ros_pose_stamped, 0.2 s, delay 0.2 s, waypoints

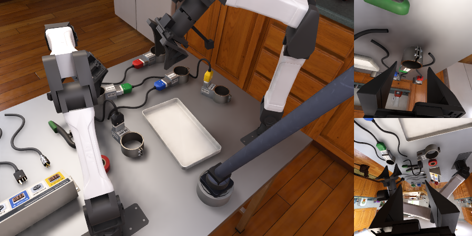R 319 -33 1048, 20 60 -77, -98 15 -14, 56. L 522 124 856, 0 -56 -83, 100 2 -2, 75. Camera -234 371 1533, 52 -45 -73, -59 -80 7
right_pose: {position: {x: 0.3193, y: -0.0328, z: 1.0482}, orientation: {x: -0.631, y: 0.699, z: 0.168, w: 0.293}}
right_gripper: {position: 0.0560}
left_pose: {position: {x: 0.5224, y: 0.1242, z: 0.8559}, orientation: {x: 0.667, y: 0.686, z: -0.210, w: 0.202}}
left_gripper: {position: 0.0750}

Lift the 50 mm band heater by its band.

right_pose: {position: {x: 0.3196, y: -0.0326, z: 1.0484}, orientation: {x: -0.627, y: 0.699, z: 0.169, w: 0.299}}
left_pose: {position: {x: 0.5145, y: 0.1073, z: 0.8232}, orientation: {x: 0.665, y: 0.687, z: -0.211, w: 0.201}}
